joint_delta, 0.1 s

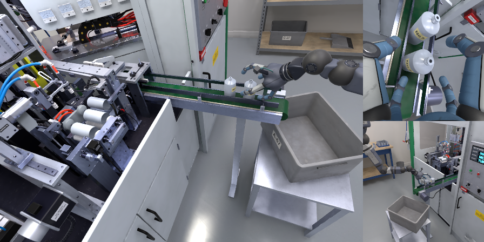R joints 24 16 81 0 -49 90, 529 -237 962, 68 -30 -67, -41 -91 0, 107, tips 0 -62 147, 62 0 146, 0 62 146, -62 0 146. Torso joints 522. Base. Camera 491 434 1504, 35 -57 -74, -92 -36 -15

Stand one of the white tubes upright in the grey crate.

R500504488500508500501t500500500i500500500m500500500r500500500
